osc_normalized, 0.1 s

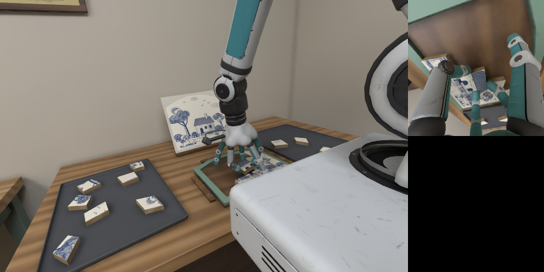R 433 -11 40, 2 -17 -98, 35 -92 17, 43, tips 0 -29 146, 89 -29 145, 18 24 146, -18 24 146, -96 -31 142. Base. Camera -8 317 341, 86 -38 -34, -43 -90 -9

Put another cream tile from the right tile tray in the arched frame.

[0.000, 0.002, -0.014, -0.006, 0.000, -0.001, 0.64, 0.000, 0.000, 0.000, 0.000, 0.000, 0.000, 0.000, 0.000, 0.000, 0.000, 0.000, 0.000, 0.000, 0.000, 0.000, 0.000, 0.000, 0.000]
